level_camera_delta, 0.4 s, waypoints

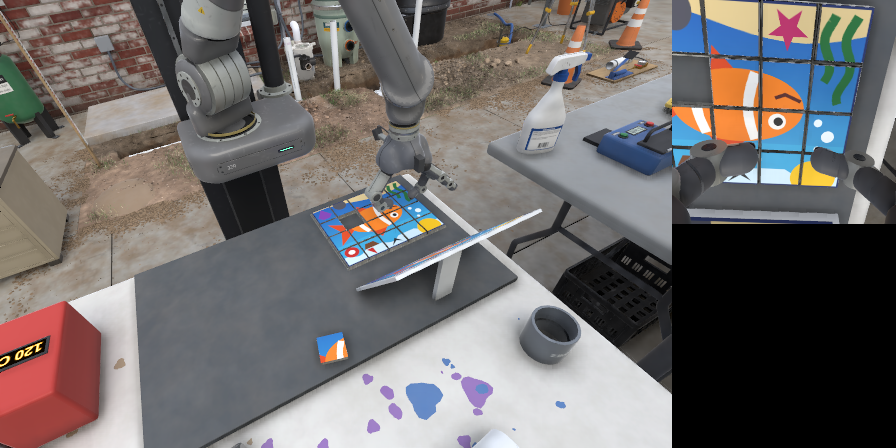R 108 520 615, 1 100 0, 89 -1 45, 43, tips 0 -34 158, 30 121 160, 0 32 160, -30 125 157. Base. Camera 590, -6 69 73, 100 8 0

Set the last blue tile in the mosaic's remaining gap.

R499471500500500500501t500500500i500504496m500500501r500500500 B500500500
